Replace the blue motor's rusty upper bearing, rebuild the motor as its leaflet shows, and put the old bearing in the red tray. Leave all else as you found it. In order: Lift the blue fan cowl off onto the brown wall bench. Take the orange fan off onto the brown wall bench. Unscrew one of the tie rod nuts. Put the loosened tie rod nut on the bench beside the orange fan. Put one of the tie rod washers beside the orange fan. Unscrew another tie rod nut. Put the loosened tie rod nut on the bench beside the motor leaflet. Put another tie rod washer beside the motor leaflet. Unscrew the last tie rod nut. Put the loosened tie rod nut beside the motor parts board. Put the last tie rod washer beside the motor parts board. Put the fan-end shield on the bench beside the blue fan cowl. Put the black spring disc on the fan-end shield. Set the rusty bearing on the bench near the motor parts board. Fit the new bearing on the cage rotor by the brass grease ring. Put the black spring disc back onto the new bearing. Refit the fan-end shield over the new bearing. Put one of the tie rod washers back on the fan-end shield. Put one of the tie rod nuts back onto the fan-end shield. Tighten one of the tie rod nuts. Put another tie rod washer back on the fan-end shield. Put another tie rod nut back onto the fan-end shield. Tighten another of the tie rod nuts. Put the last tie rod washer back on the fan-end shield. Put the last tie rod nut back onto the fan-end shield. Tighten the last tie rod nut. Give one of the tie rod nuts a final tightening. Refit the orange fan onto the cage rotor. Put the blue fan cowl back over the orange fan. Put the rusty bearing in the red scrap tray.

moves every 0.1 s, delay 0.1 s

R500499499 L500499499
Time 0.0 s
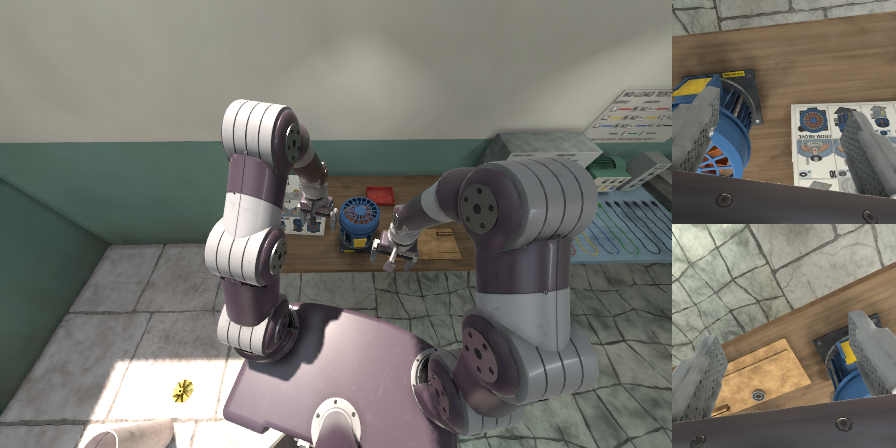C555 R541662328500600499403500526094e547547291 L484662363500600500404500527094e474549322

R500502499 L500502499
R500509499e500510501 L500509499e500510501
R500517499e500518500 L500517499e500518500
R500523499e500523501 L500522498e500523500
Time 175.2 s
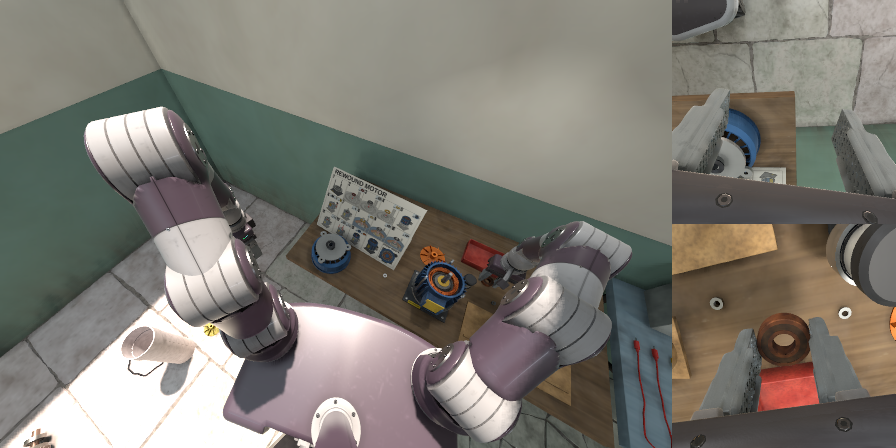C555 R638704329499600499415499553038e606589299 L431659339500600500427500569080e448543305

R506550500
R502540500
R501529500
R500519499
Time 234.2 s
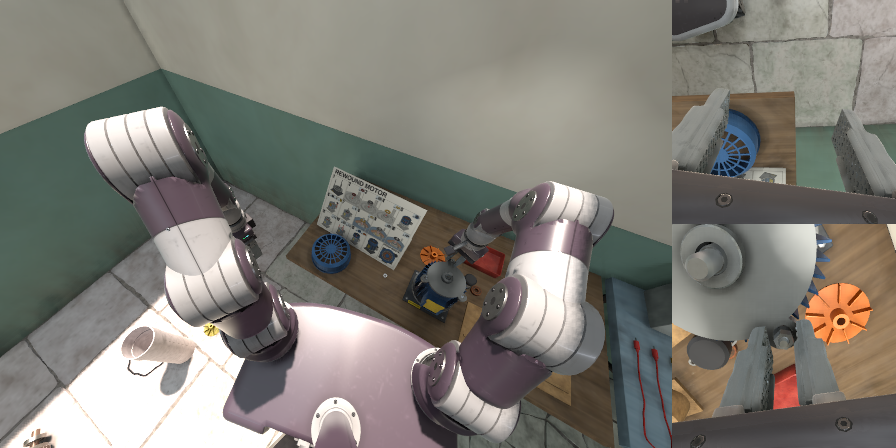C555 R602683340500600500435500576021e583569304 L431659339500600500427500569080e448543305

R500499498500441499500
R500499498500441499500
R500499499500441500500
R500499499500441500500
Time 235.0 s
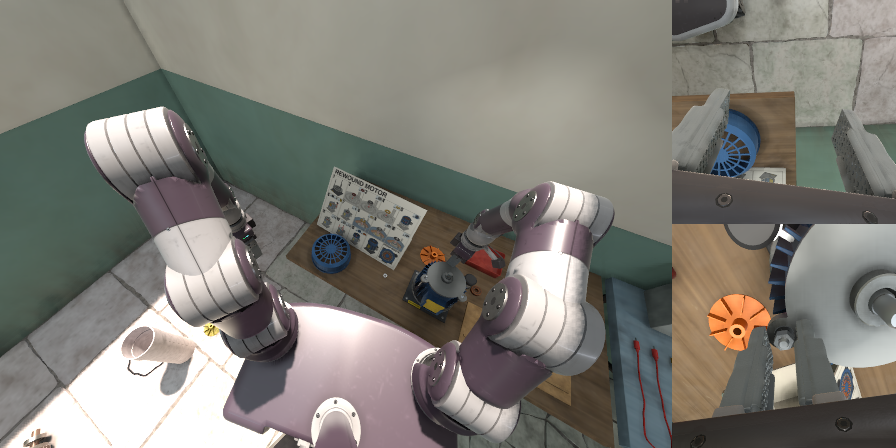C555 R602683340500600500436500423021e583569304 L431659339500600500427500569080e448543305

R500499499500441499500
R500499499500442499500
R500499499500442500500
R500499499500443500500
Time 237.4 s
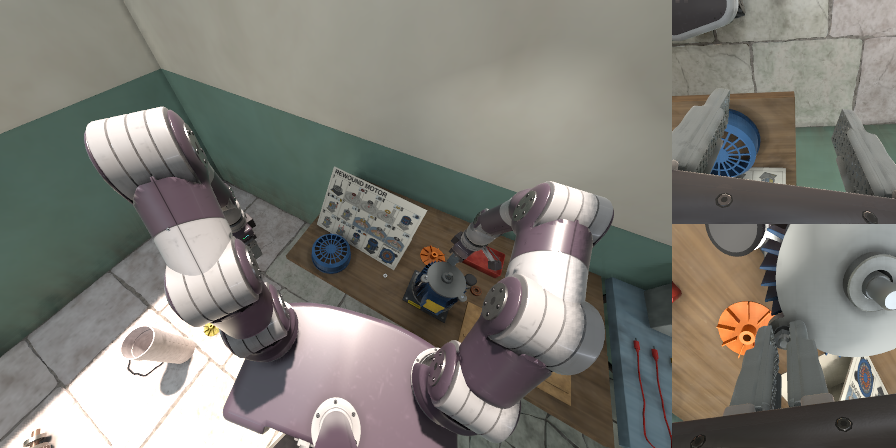C555 R602683340500600500412500453012e583569304 L431659339500600500427500569080e448543305

R500499499501559500500
R500499499501559500500
R500499499500558500500
R500499499501558501500
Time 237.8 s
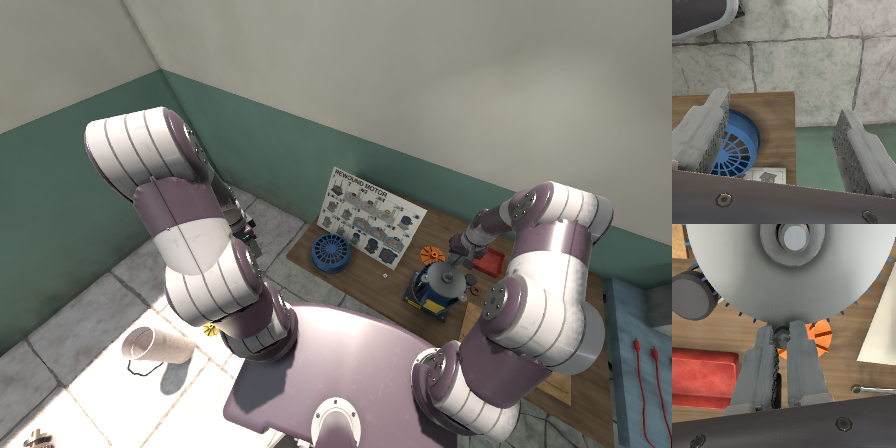C555 R602683340500600500407500537012e583569304 L431659339500600500427500569080e448543305

R500499499501559500500
R500499499501559500500
R500499499501559500500
R500499499501559501500
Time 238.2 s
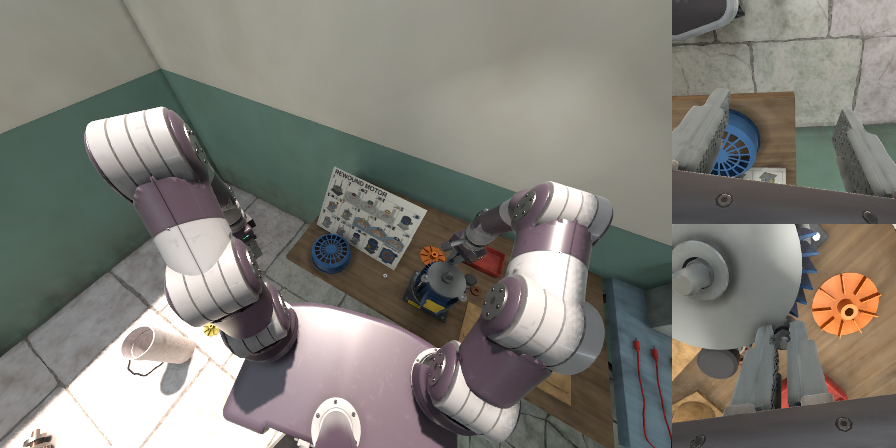C555 R602683340500600500468500595012e583569304 L431659339500600500427500569080e448543305

R500499499501559501500
R500499499501559500500
R500499499500559500500
R500499499501558500500
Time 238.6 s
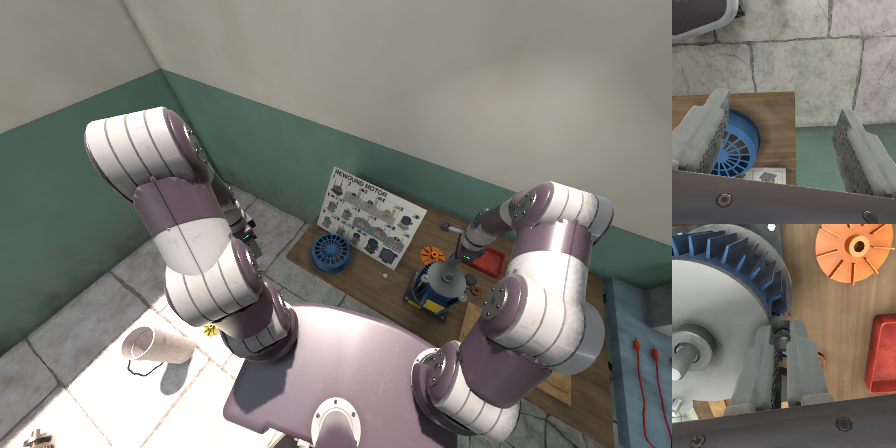C555 R602683340500600500552500585012e583569304 L431659339500600500427500569080e448543305

R500499499501557500500
R500499499501539500500
R500499499500516500500
hold
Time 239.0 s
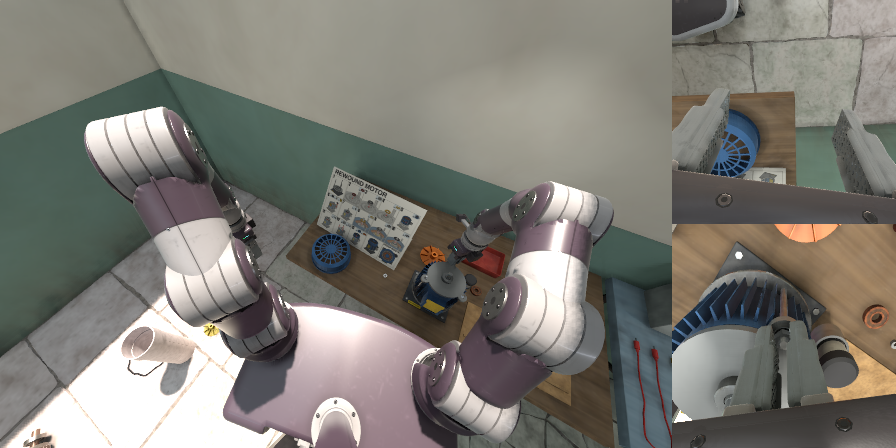C555 R602683340500600500597500526012e583569304 L431659339500600500427500569080e448543305

hold
R500499499500500500515
R500499499500500500509
hold
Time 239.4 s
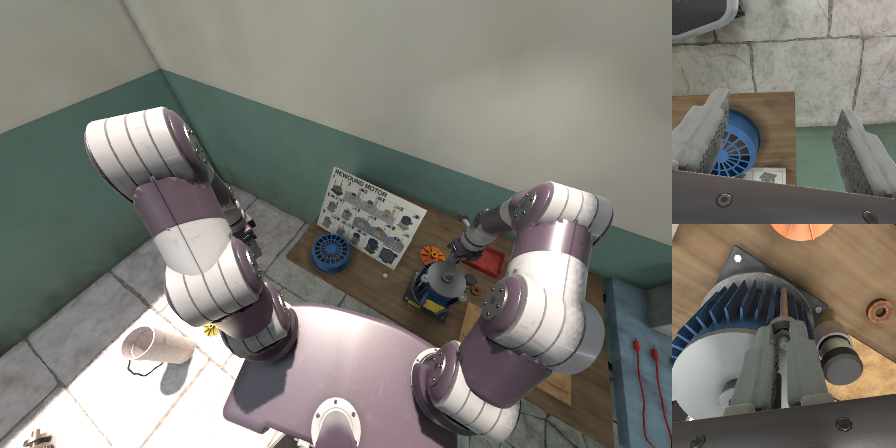C555 R602683340500600500597500523021e583569304 L431659339500600500427500569080e448543305

hold
R500500499500498500500
R500500499500480500500
R500499499500457500500
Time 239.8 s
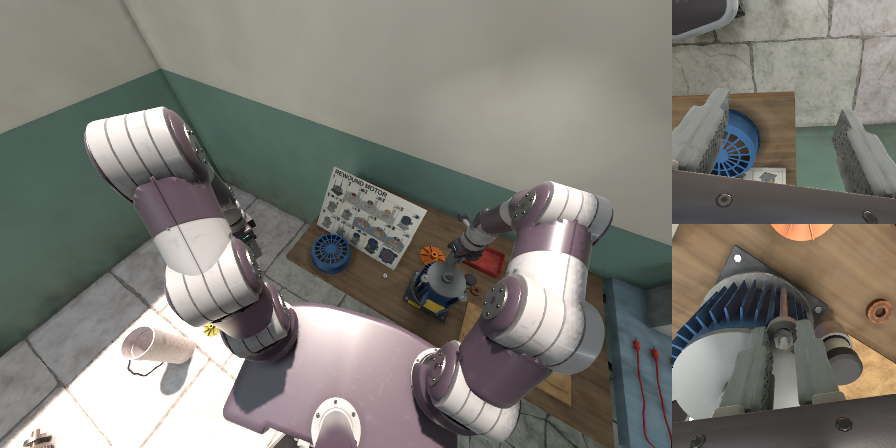C555 R602683340500600500597500524021e583570304 L431659339500600500427500569080e448543305

R500499498500445500500
R500499498500442500500
R500499499500441500500
R500499499500441500500
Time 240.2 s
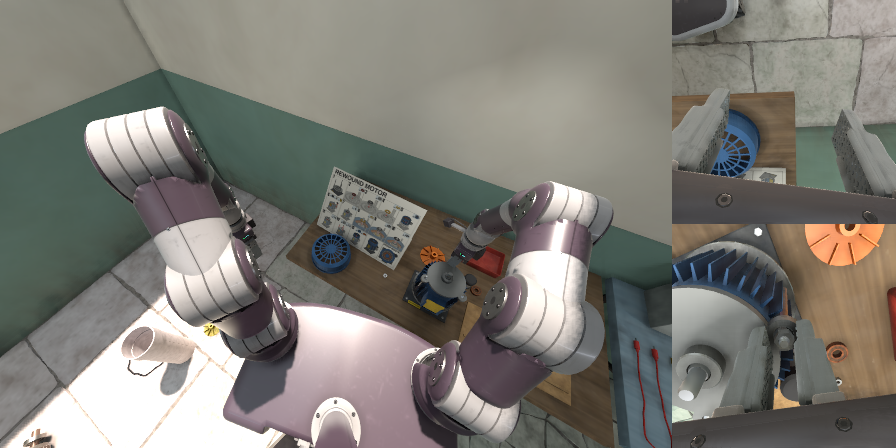C555 R602683340500600500557500582021e583569304 L431659339500600500427500569080e448543305

R500499499500441500500
R500499499500441500500
R500499499500442500500
R500500499500441500500
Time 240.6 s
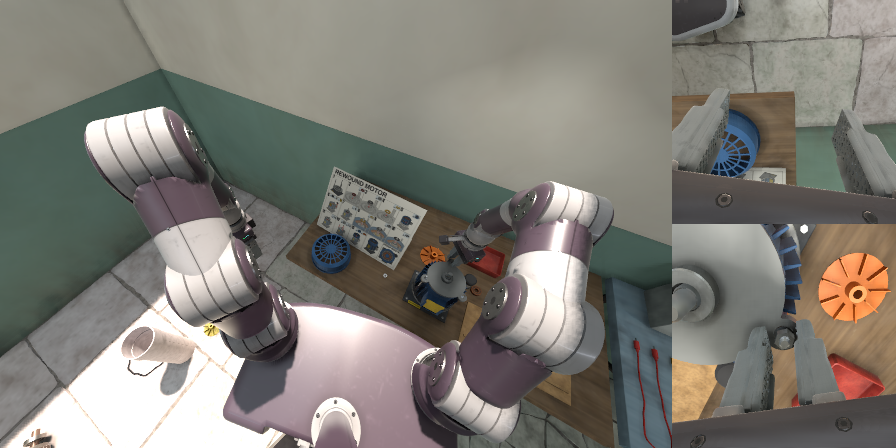C555 R602683340500600500473500596021e583569304 L431659339500600500427500569080e448543305

R500500499500441500500
R500499499500442499500
R500499499500441499500
R499499499500441500500
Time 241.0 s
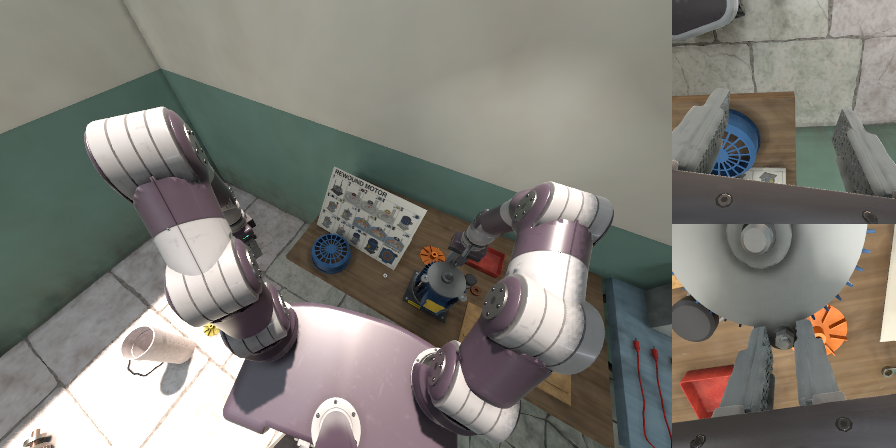C555 R602683340500600500409500541021e583569304 L431659339500600500427500569080e448543305

R499499499500442500500
R500499499500441500500
R500499499500441499500
R500499499500442499500
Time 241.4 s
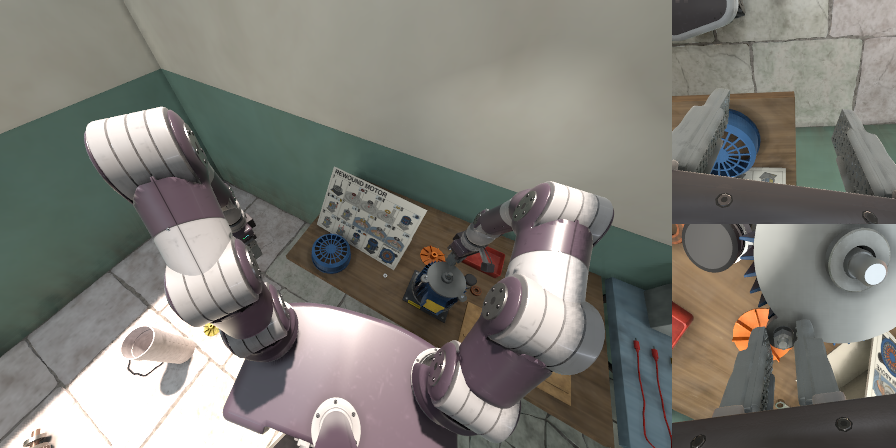C555 R602683340499600500410500456021e583569304 L431659339500600500427500569080e448543305

R500499499500442499500
R500499499500442500500
R500500499500441500500
R500500499500441499500
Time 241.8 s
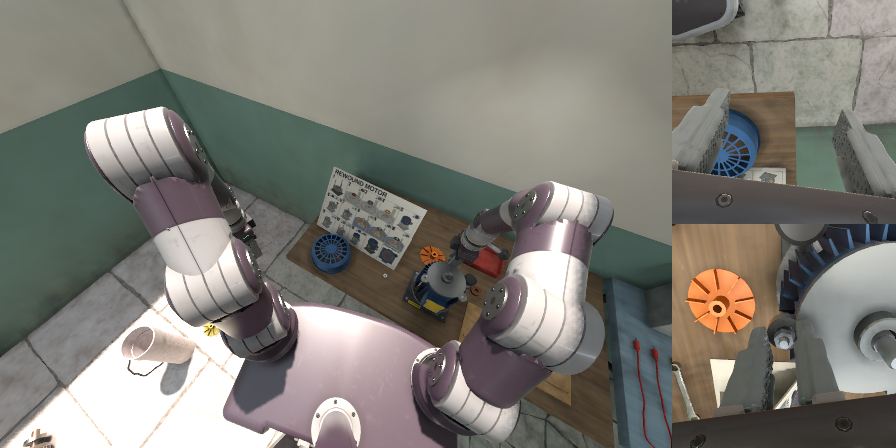C555 R602683340500600500475500403021e583569304 L431659339500600500427500569080e448543305

R500499499500442499500
R500499499500443500500
R500499499500460500500
hold
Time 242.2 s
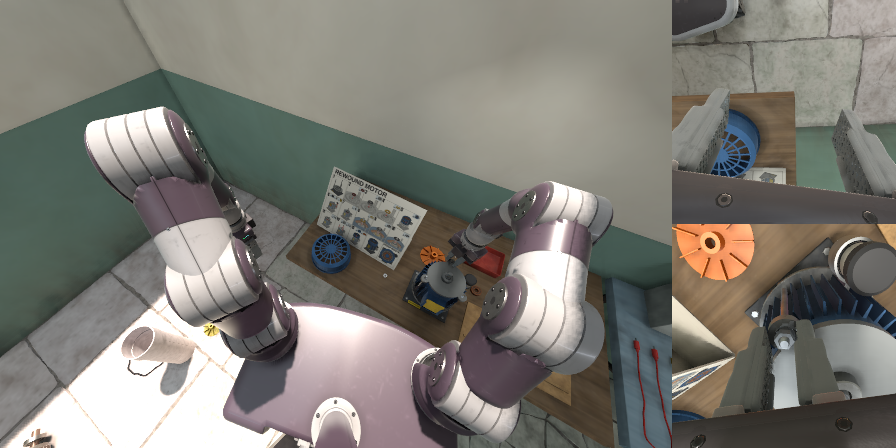C555 R602683340500600500557500418021e583569304 L431659339500600500427500569080e448543305

R500499499500497500500
hold
hold
R500499499500501500479
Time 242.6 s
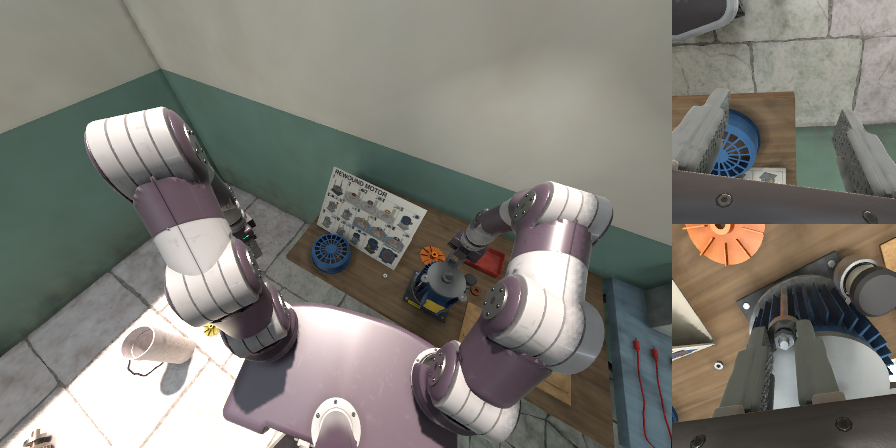C555 R602683340500600500569500428021e583569304 L431659339500600500427500569080e448543305

hold
hold
hold
R500500499500501500500
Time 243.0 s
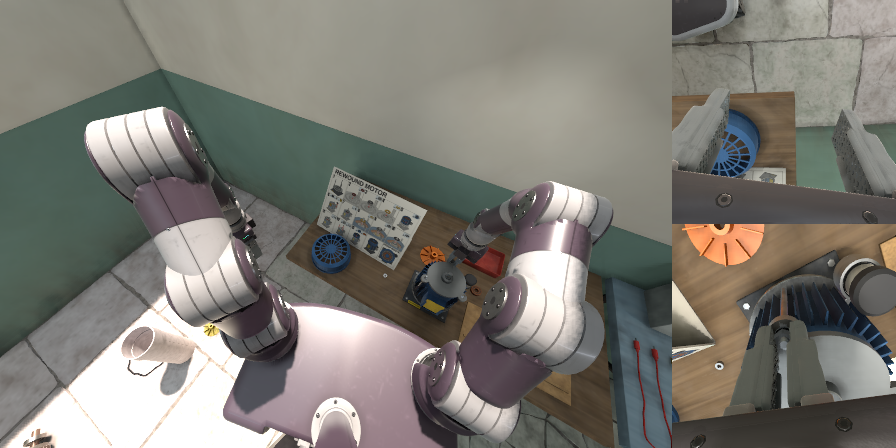C555 R602683340500600500568500427012e583569304 L431659339500600500427500569080e448543305

R500500499500519500500
R500500499501543500500
R500500499501556500500
R500500499500558500500
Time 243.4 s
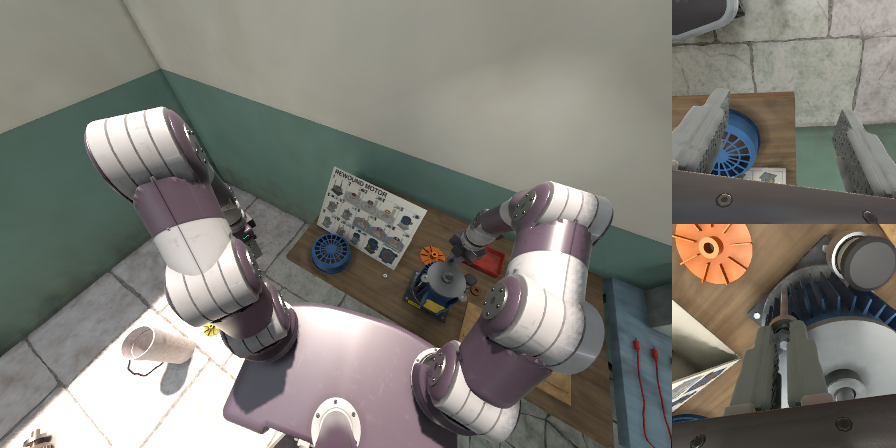C555 R602683340500600500533500406012e583569304 L431659339500600500427500569080e448543305

R500500499500558500500
R500500499500558501500
R500500499501559500500
R500500499501559500500
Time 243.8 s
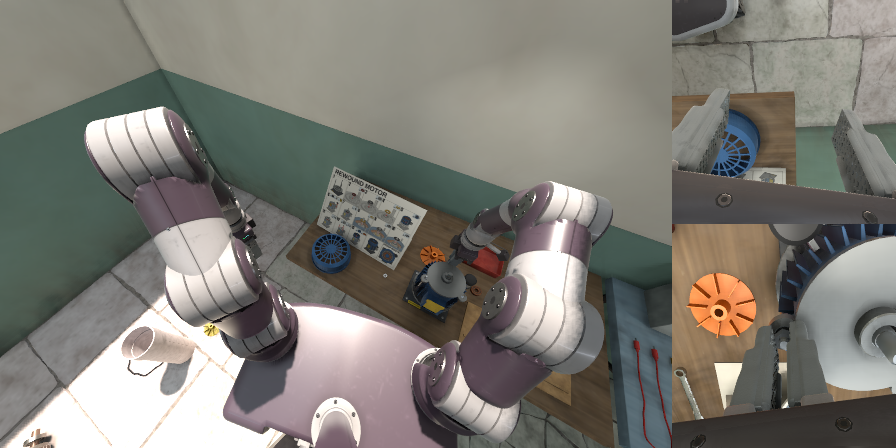C555 R602683340500600500450500413012e583570304 L431659339500600500427500569080e448543305

R500500499501559500500
R500500499501559501500
R500500499501559501500
R500500499500558501500
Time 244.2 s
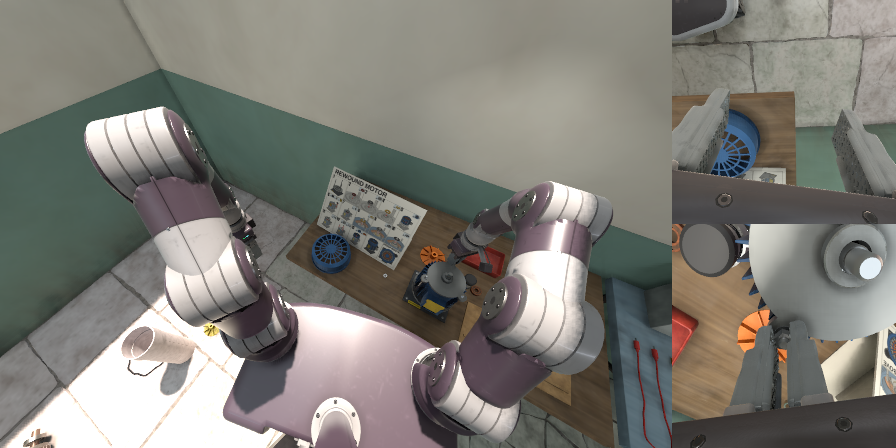C555 R602683340500600500401500483012e583569304 L431659339500600500427500569080e448543305

R500500499500559501500
R500500499500559501500
R500500499501558500500
R500500499501559500500
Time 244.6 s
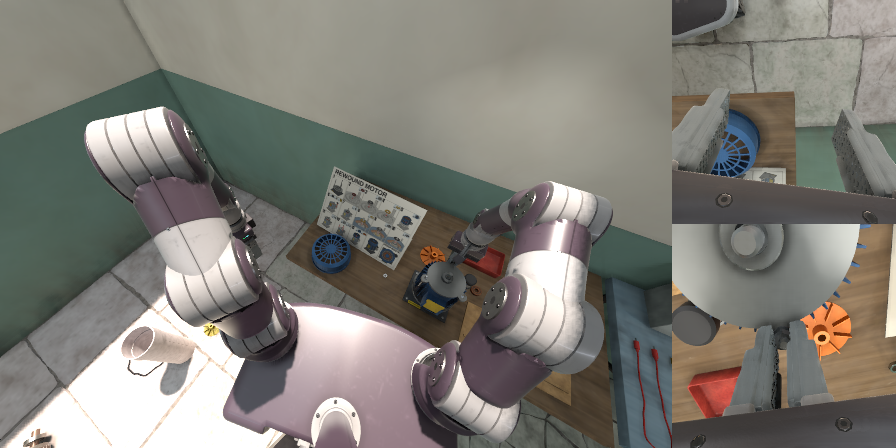C555 R602683340500600500424500565012e583570304 L431659339500600500427500569080e448543305

R500500499501559501500
R500500499501559501500
R500500499501558501500
R500500499500559500500
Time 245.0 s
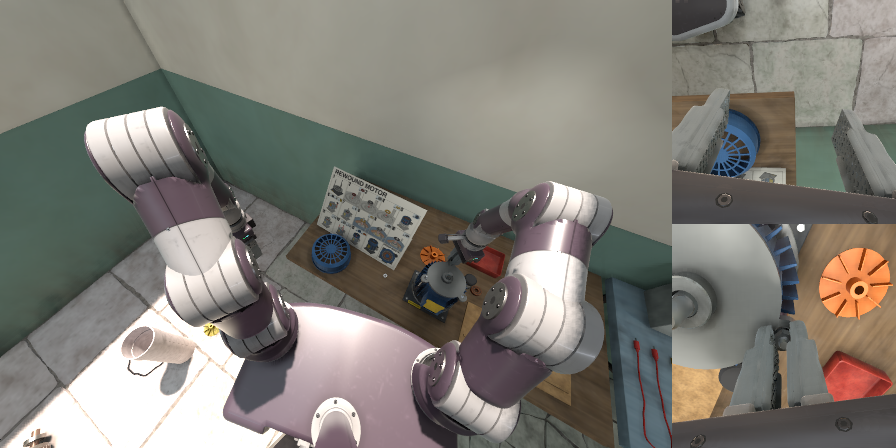C555 R602683340500600500501500600012e583570304 L431659339500600500427500569080e448543305

R500500499500559500500
R500500499501559500500
R500500499501558500500
R500500499501557500500
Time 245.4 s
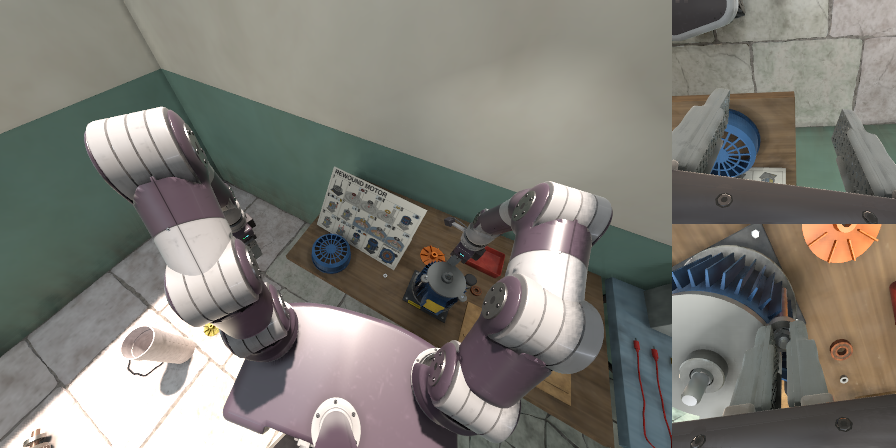C555 R602683340500600500577500564012e583570304 L431659339500600500427500569080e448543305

R500500499501539500500
R500500499500516500500
R500500499500503500500
hold
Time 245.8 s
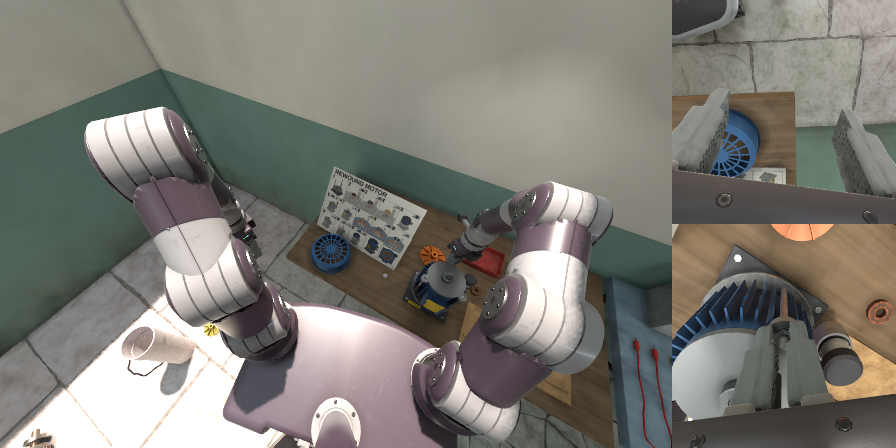C555 R602683340500600500597500523012e583570304 L431659339500600500427500569080e448543305

R500500499500500500514
R500500499500500500510
hold
R500499499
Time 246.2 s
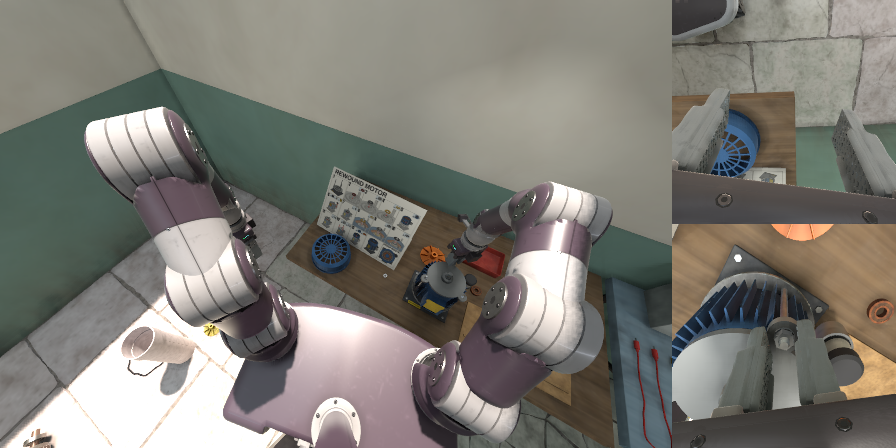C555 R602684340500600500597500523022e583570304 L431659339500600500427500569080e448543305

R500498499
R500491499
R499482499
R493477500500494500505
R483477500500486500500
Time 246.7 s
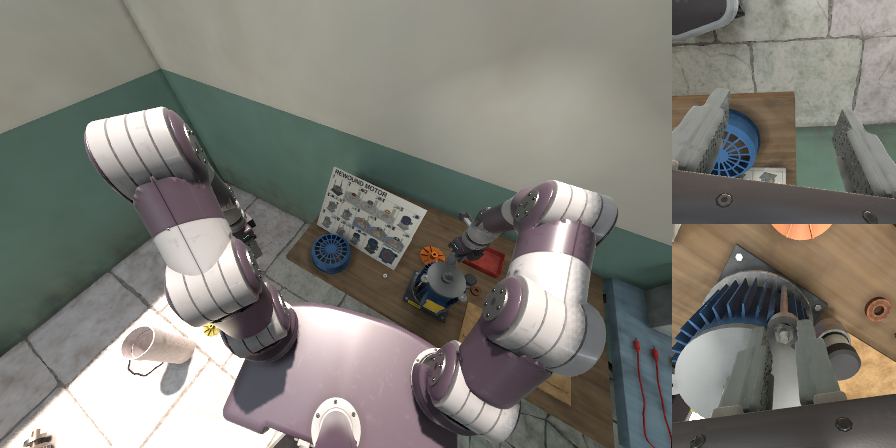C555 R602680340500600500597500523022e582567303 L431659339500600500427500569080e448543305

R466483502500474500500
R451492504500463500497
R444503505500455500500
R444513505500451500500
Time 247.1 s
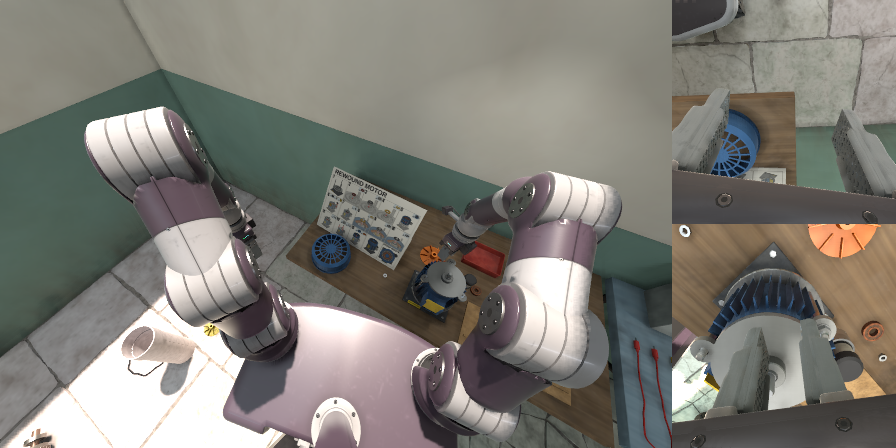C555 R588673341500600500583500556023e573561301 L431659339500600500427500569080e448543305

R448523503500449501500
R454530503500448501500
R461537502500448501500
R466543502500448501500
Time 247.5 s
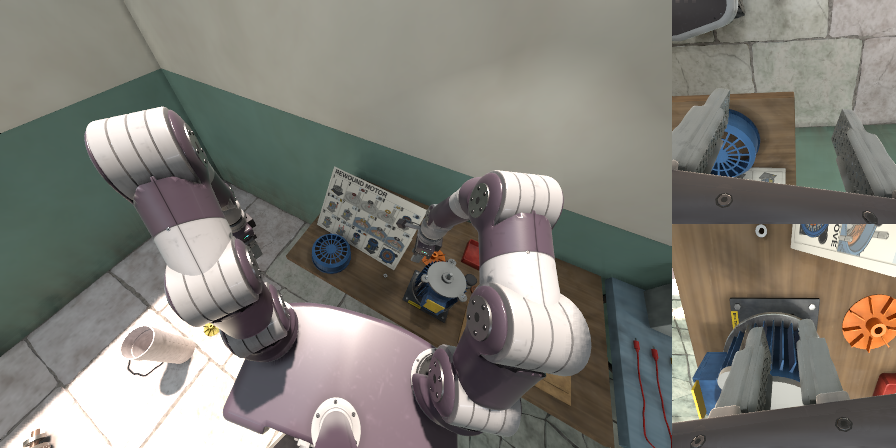C555 R567682343501600500523500597024e562565307 L431659339500600500427500569080e448543305

R472549501500449501500
R477554500500449500500
R484555500501453500500
R490555499501458501500
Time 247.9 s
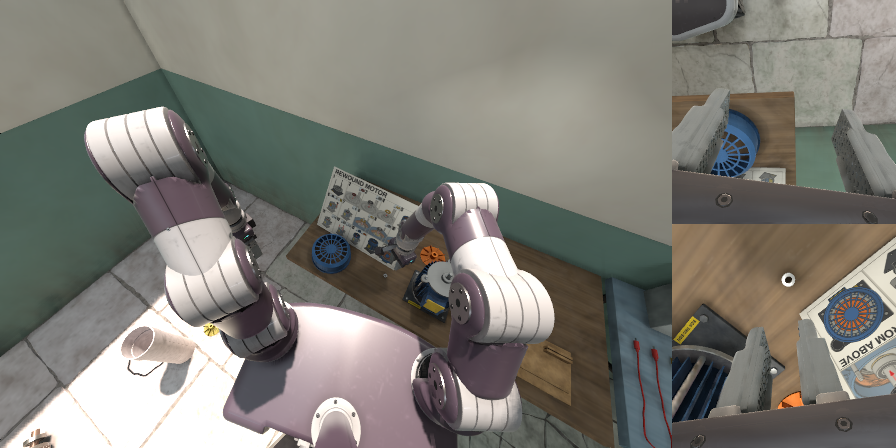C555 R554702344501600499450501587024e554581316 L431659339500600500427500569080e448543305

R495547499501470501500
R498534499501482501500
R500519499501491500500
R501507499501496500500
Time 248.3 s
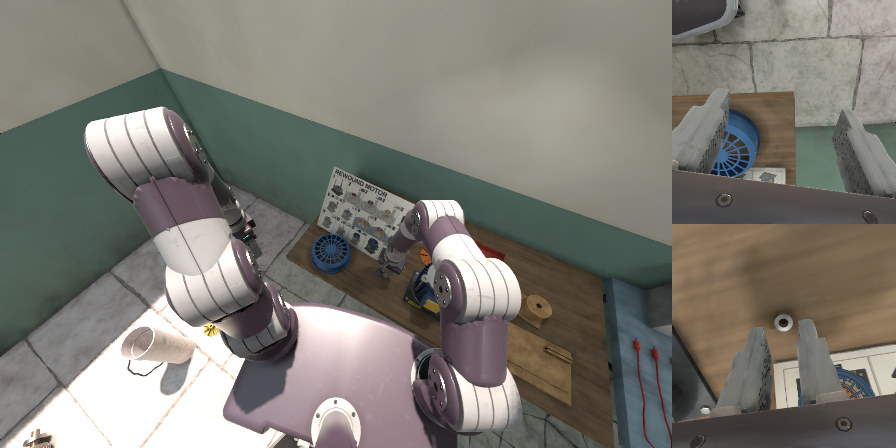C555 R551722344500600499417500555024e552599322 L431659339500600500427500569080e448543305

hold
hold
hold
hold
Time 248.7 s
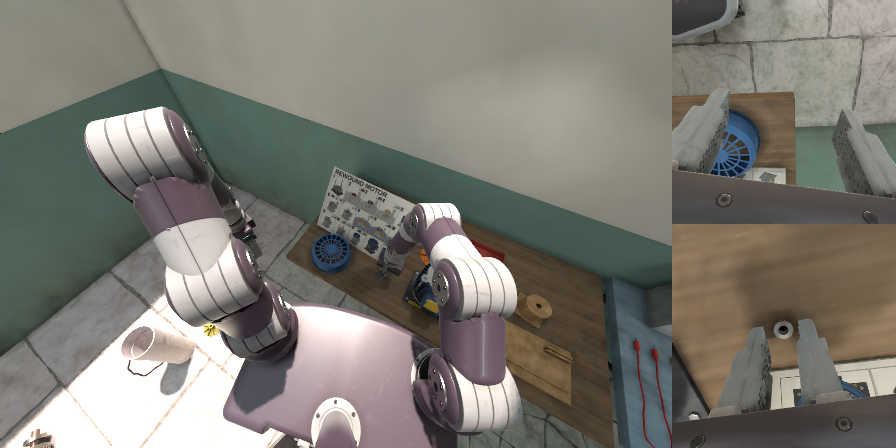C555 R551724344500600500415500552024e552601322 L431659339500600500427500569080e448543305

hold
R501500499
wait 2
R500503499
R500507499
R501508499
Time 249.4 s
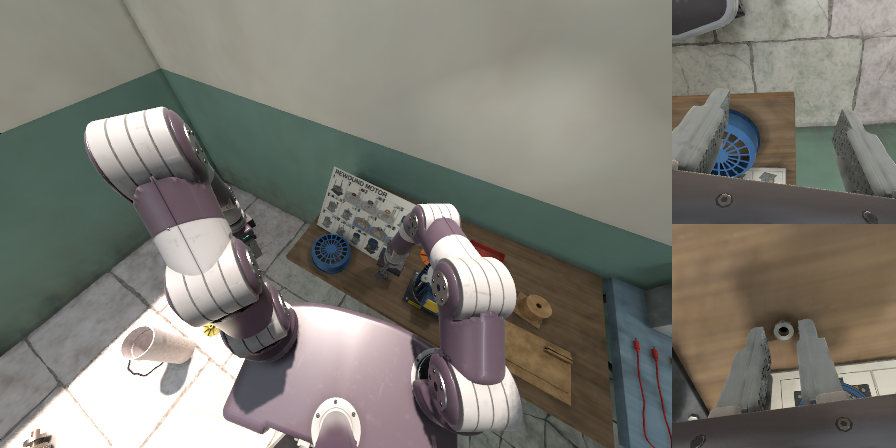C555 R551725344500600500415500552024e552601322 L431659339500600500427500569080e448543305

R501506499
R501504499
R500504498
hold
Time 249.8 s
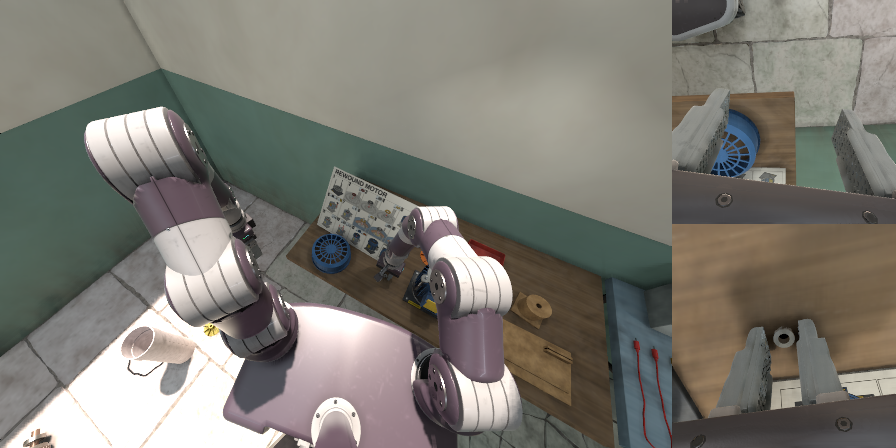C555 R552728344500600500415500552024e552604323 L431659339500600500427500569080e448543305

hold
hold
R501499499500500500484
hold
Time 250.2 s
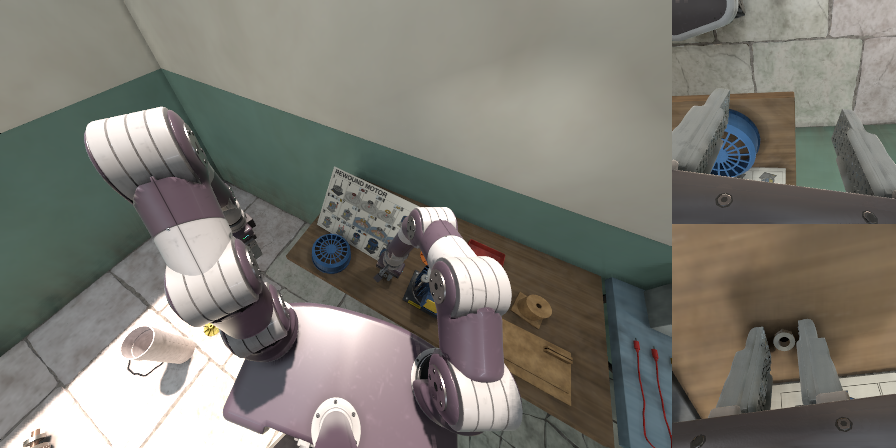C555 R551728344500600500415500552022e552605323 L431659339500600500427500569080e448543305

hold
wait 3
R500492499
R500483499
R501474498
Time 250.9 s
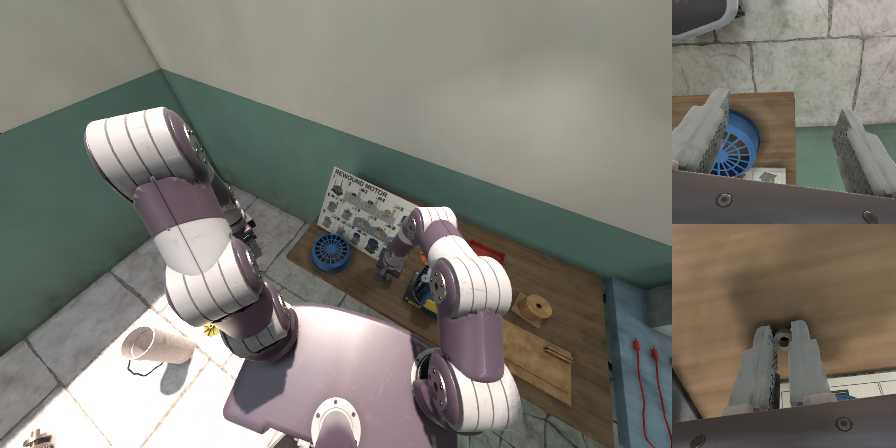C555 R552727344500600500415500552013e552604322 L431659339500600500427500569080e448543305

R503466497
R506455495
R509447492
R514444488
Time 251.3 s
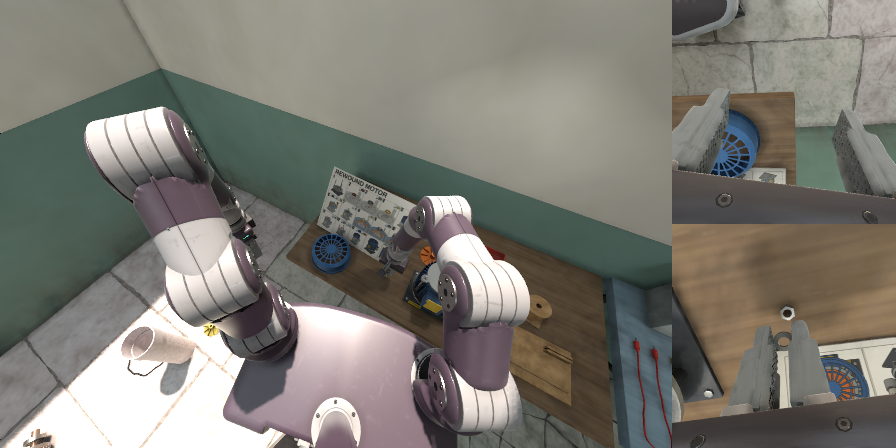C555 R553713343500600501415500552013e553590319 L431659339500600500427500569080e448543305

R518444485
R523447481
R527451477
R530457475
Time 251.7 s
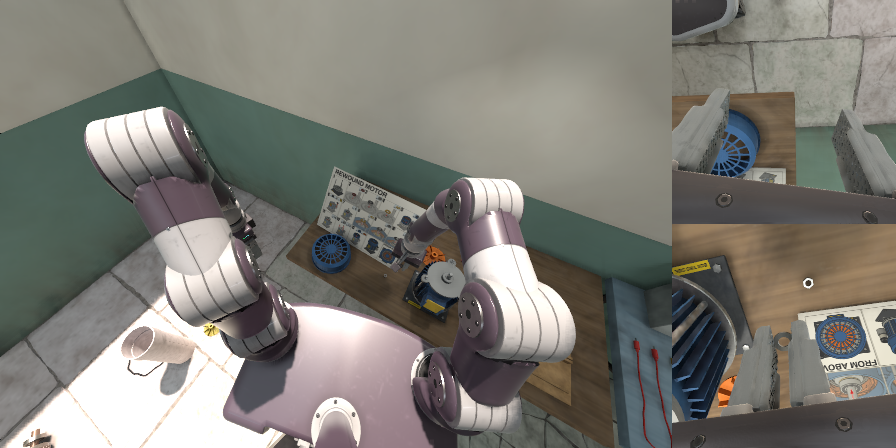C555 R560689337500600501415499552013e558569308 L431659339500600500427500569080e448543305

R530464475
R527473477
R522484481
R514495488
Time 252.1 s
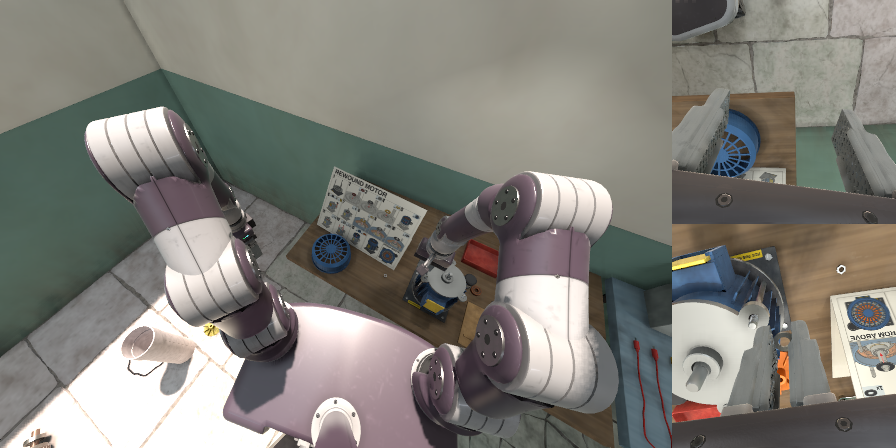C555 R571674328499600501415499552013e564556295 L431659339500600500427500569080e448543305

R507502494
R503506497
R501507498
R501507499
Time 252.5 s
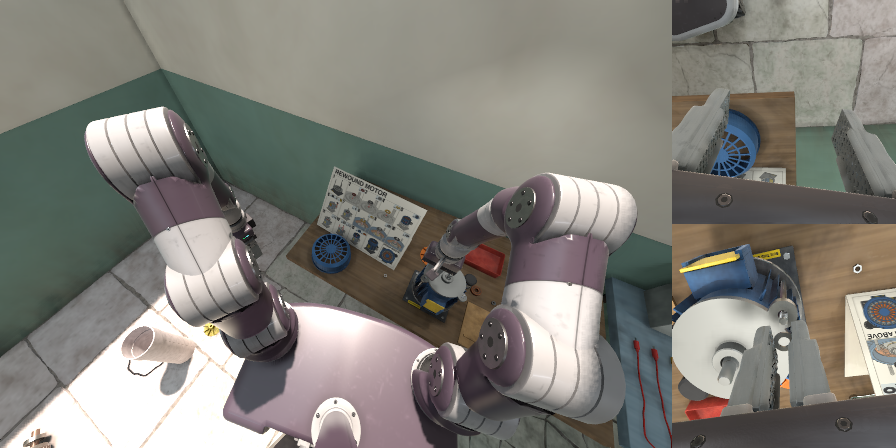C555 R575674325500600500415500552013e567555294 L431659339500600500427500569080e448543305

R501505499
R500502499
R500500499
hold
